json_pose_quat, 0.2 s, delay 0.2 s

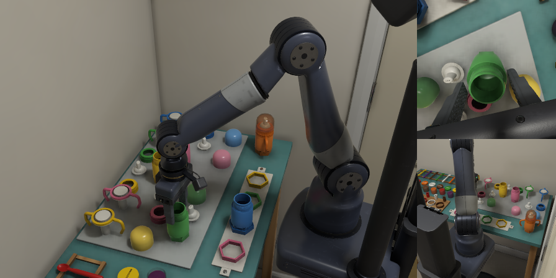R 411 226 100, 1 0 -100, -3 100 0, 61. Base. Camera -20 899 883, 37 -73 -58, -90 -44 -1
{"arm": {"position": [0.411, 0.226, 0.100], "rotation": [0.003, -0.017, 1.000, 0.000], "gripper": 0.061}, "base": [0.000, 0.000, 0.000]}

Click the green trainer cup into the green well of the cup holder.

{"arm": {"position": [0.410, 0.226, 0.099], "gripper": 0.038}}
